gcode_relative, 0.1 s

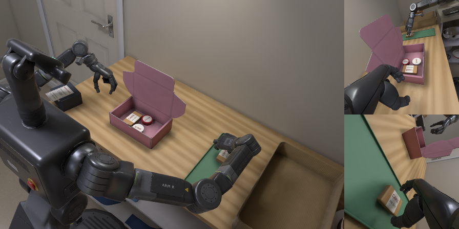R 585 -411 914, 50 -7 -86, -4 99 -10, 73, tips 15 3 124, 24 91 125, 6 91 125, -10 40 66, -22 39 60. L 441 210 1011, -21 -15 -97, -59 80 0, 44, tips 15 -18 125, 24 -76 125, 6 -77 125, -10 -40 66, -22 -39 59. Base. Camera -250 -589 1893, 62 36 -70, 58 -81 9

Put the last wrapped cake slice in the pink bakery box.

T1 G91 G1 X-0.3 Y-0.5 Z-4.6 A0.0 B0.0 C-0.2 S70.6
T1 M100 (thumb) 0.5 3.9 0.3
T1 M100 (index) 0.0 -2.6 0.0
T1 M100 (middle) 0.0 -3.6 -0.1
T2 G91 G1 X0.0 Y0.0 Z0.0 A0.0 B0.0 C0.0 S44.1
